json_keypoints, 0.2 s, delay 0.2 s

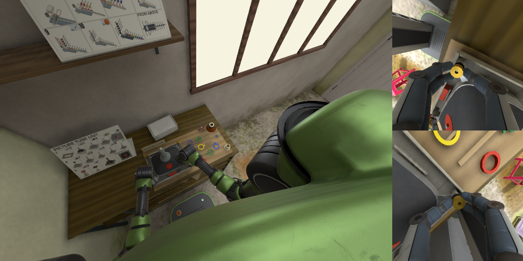R 381 -99 881, -14 -19 -97, -56 -79 24, 15, tips 0 -17 145, 12 15 147, -12 16 146. L 378 147 882, -22 -8 -97, 92 32 -23, 15, tips 0 18 145, 12 -16 146, -12 -13 146. Base. Camera 95 -29 1820, 47 -23 -85, -43 -90 0
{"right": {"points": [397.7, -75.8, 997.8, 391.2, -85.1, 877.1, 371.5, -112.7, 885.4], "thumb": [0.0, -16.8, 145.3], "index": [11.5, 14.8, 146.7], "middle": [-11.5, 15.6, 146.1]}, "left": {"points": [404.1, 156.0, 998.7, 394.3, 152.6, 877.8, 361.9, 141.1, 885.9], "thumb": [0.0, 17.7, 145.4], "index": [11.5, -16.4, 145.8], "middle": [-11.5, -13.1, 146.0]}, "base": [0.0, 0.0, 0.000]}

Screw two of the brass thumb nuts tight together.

{"right": {"points": [402.9, -81.4, 998.6, 389.7, -92.4, 879.4, 373.8, -104.6, 884.1], "thumb": [0.0, -9.4, 142.4], "index": [11.5, 9.4, 144.9], "middle": [-11.5, 11.3, 144.6]}, "left": {"points": [405.3, 148.2, 998.3, 388.4, 147.1, 879.0, 368.5, 146.4, 883.6], "thumb": [0.0, 7.8, 142.2], "index": [11.5, -11.4, 144.8], "middle": [-11.5, -10.1, 145.0]}, "base": [-0.1, 0.2, 0.000]}
